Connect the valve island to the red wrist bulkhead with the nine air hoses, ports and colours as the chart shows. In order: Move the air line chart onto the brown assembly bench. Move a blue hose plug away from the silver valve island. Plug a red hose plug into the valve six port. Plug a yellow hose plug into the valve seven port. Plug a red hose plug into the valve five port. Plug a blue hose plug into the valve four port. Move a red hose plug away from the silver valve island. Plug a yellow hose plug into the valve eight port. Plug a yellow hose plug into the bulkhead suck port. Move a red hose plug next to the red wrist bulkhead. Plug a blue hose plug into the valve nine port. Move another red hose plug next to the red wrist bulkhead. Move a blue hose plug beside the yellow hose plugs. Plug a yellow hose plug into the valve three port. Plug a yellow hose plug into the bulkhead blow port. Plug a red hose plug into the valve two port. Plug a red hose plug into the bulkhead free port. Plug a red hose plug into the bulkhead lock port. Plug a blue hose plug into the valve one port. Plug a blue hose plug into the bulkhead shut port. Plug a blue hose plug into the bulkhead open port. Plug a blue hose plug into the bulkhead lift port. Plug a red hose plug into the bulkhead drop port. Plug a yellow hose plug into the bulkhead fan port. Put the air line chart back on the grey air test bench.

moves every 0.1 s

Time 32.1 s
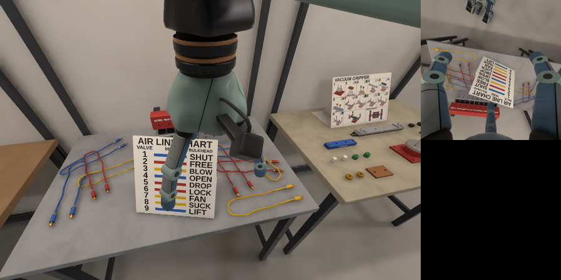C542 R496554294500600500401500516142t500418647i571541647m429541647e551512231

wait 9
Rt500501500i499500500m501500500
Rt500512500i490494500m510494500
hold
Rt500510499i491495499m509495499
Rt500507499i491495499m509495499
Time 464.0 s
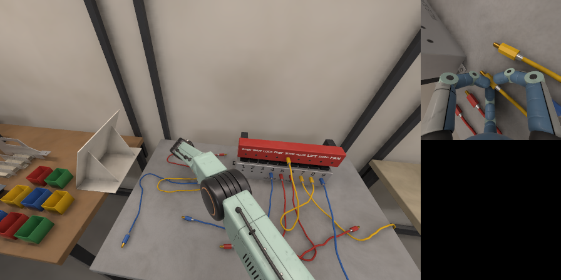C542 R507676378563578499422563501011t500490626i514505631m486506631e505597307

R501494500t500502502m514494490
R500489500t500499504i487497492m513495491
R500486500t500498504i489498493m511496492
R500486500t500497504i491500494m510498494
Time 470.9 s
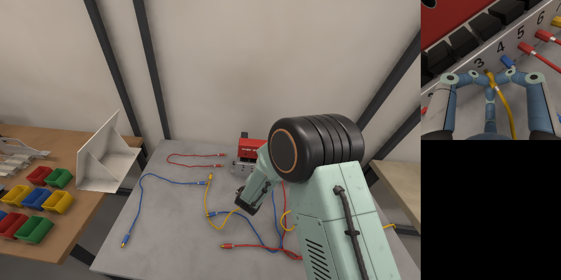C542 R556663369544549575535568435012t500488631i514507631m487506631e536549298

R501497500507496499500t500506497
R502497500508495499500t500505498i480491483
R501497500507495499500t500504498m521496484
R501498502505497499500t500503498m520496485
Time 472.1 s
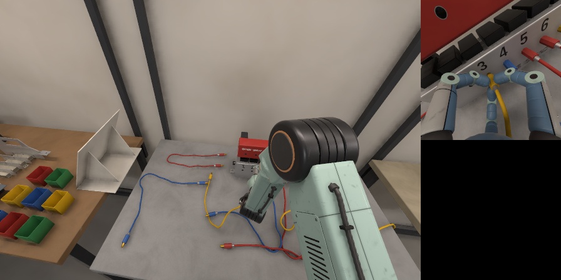C542 R557661370539539584540574447012t500490630i515505630m488509630e537552301

Rm519492485
hold
Ri476495481m519491485
hold
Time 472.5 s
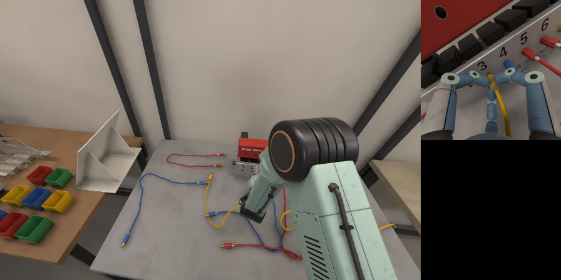C542 R557661370539538584540574447012t500490630i515506630m488509630e537552301

hold
Ri476495481
Ri475495480
Rm520490485
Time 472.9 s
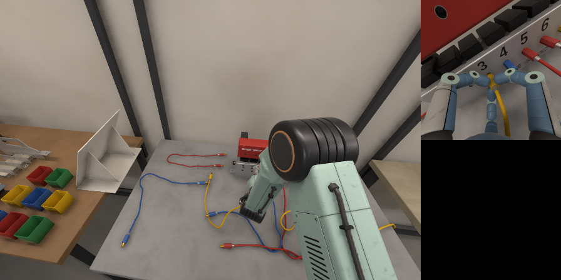C542 R557661370539538584540574447012t500490629i514506630m487509630e537552301

Rt500502499i483494488m514493491
R500499504t500501500i495499498m504498498
R500498503t500498500i501501500m499501500
Rt500496500i503502500m498502500
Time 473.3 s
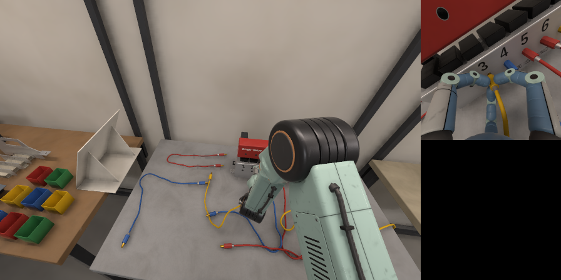C542 R556661370539538584540575447012t500490630i514506630m486509630e537552300

Rt500491501i506503501m495503501
R501501501t500491502i507505502m493503502
Rt500493502i503503502m496501502
Rt500495501i501502501
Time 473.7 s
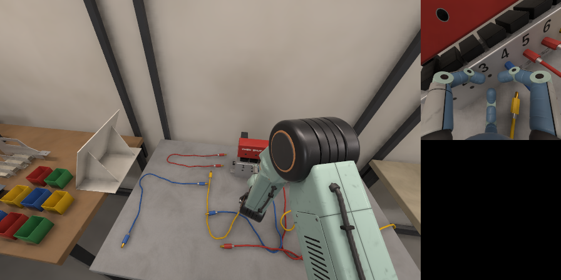C542 R557661371539538584540575447026t500481631i520510631m481512631e537552300

Rt500497501
hold
hold
R498500493t500501500i499500500
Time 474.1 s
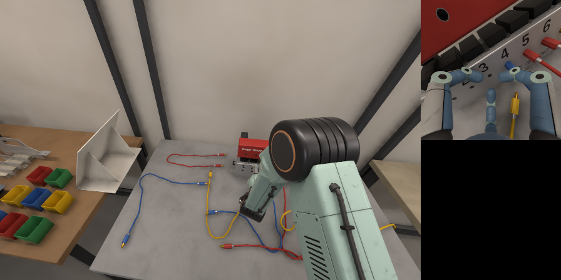C542 R557661370539538584540575447030t500477632i520511632m481512632e537552300

R495499486499502501500
R494498484497510506500
R493499485496518511500
R493500487497521514500
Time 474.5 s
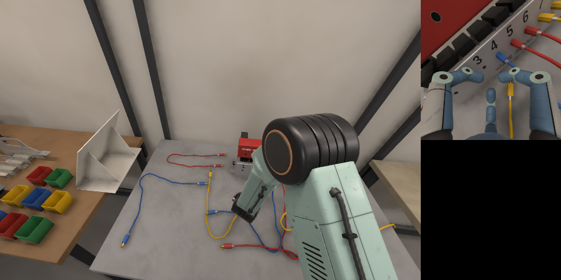C542 R554661363548546574521576439028t500478632i519511632m481512632e533548297

R494500490498522516500
R495500492498522517500
R495501493499521517500
R495501493499520517500
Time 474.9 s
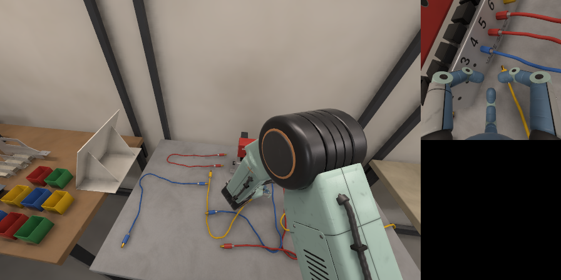C542 R552661359556561557481576437028t500478632i519511632m481512632e530544293

R496501493499520518500
R496501493500519518500
R497501493501518516500
R497501493500515513500
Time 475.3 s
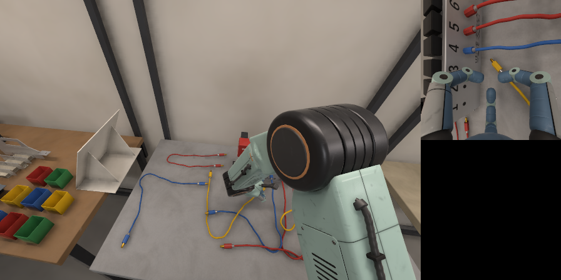C542 R550662355553574542446567449028t500478632i519511632m481512632e531541290

R497501494500511510500
R498501497500505506500
hold
hold
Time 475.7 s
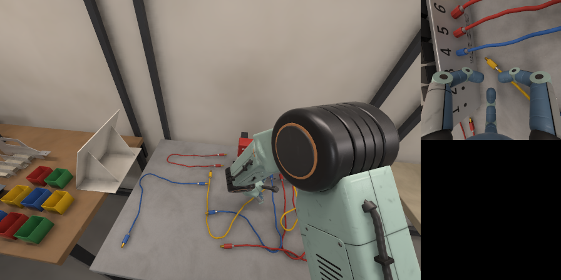C542 R550663354550578538438563453028t500478632i519511632m481512632e533539289

R507505504500501500500
R513510508
R515515510499501500500
R515517510500502500500
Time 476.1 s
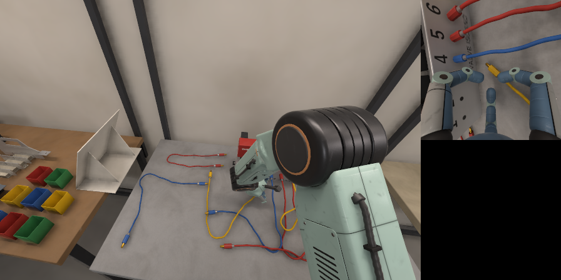C542 R555668357550578537437562453028t500478632i519511632m481512632e534543292

R511520508
R507522505
R504517503
R502510501
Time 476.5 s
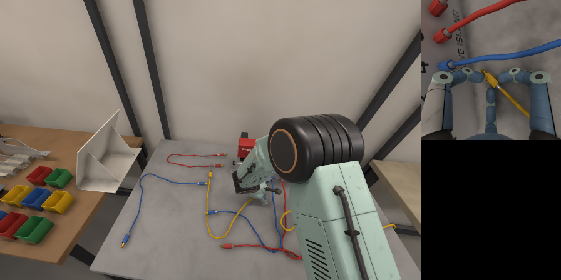C542 R558676359551578537437563454028t500478632i519510632m481511632e536549298

R500505500
Ri500501501
hold
Ri500503502m501502501
R501503500500500499500
Ri500504502
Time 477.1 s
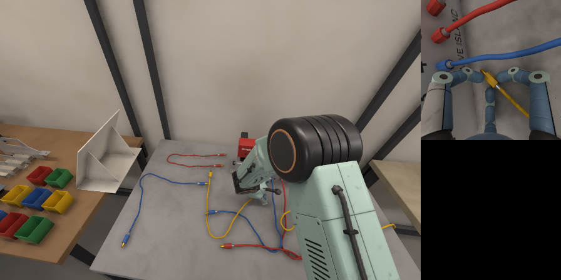C542 R558676359551578537437562454027t500478632i519509632m480509632e536550298

Rt500505501i495500501m505500501
R501502501m505499500
R502502501i495499500m505499500
R501504501t500501499i497500499m503500499
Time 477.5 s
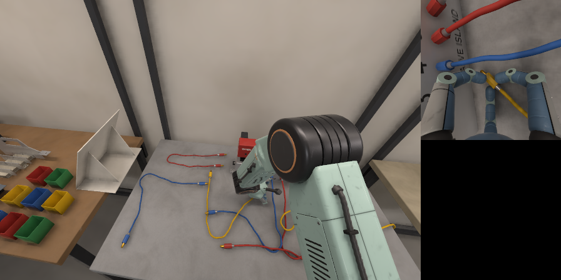C542 R558676360551578537437563454018t500483633i515507633m485508632e536550298

R501506500t500506496i491496495m509496495
Ri490496494m509496494
Rt500503498i495500498m504500498
R501502501t500503499m505500498
R501498501i494500497m506500497
